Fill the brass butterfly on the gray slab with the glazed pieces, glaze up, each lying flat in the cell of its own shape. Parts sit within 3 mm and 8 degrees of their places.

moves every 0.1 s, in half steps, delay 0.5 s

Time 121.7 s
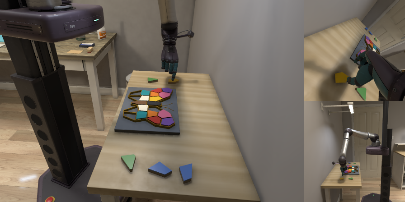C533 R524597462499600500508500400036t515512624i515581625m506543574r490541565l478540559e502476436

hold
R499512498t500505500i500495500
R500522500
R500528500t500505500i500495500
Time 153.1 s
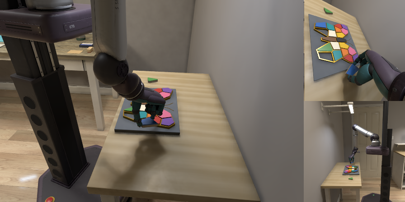C533 R493593373501600500582499557024t515518625i515570625m507545563r490542557l478542552e475455367

R479516518498528501500
hold
hold
hold
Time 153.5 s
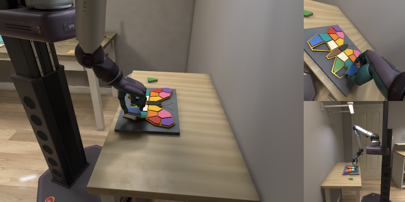C533 R482595388500600501599499516024t515518625i515570625m507545562r490542556l478542551e476460365

hold
hold
hold
R499500498
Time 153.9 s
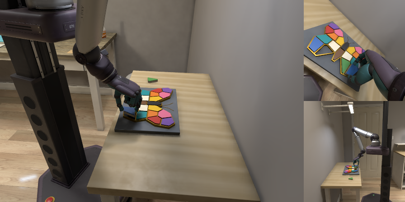C533 R480598390500600501600500503024t515518625i515570625m507545562r490542556l478542551e479465365

hold
R499500498
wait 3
R500504497
R502508499
R502512499
R500512500
hold
hold
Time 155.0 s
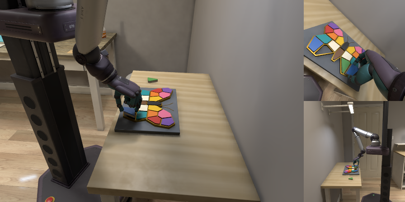C533 R480598390500600501600500503024t515518625i515570625m507545562r490542556l478542551e479465364

hold
Rt501510499r500501500
Rt501505499i500496499
R497498500t500499500i500501500r500499500
